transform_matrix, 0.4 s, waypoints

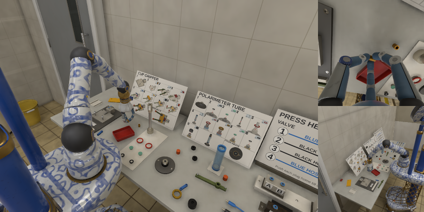R 485 205 852, 3 -1 -100, -16 -99 1, 8, tips 0 -11 145, 12 5 145, -11 5 145. Base. Camera -164 -531 1631, 66 49 -57, 61 -79 2
matrix: 0.986 -0.165 0.029 0.485 -0.165 -0.986 -0.014 0.205 0.031 0.009 -0.999 0.852; gripper: 0.008; thumb: 0.000 -0.011 0.145; index: 0.012 0.005 0.145; middle: -0.011 0.005 0.145
base: 0.000 0.000 0.000

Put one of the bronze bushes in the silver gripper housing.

matrix: 0.891 0.449 0.066 0.491 0.451 -0.892 -0.034 0.206 0.044 0.060 -0.997 0.863; gripper: 0.000; thumb: 0.000 -0.005 0.142; index: 0.000 0.001 0.139; middle: 0.001 0.001 0.138
base: 0.000 0.000 -0.001
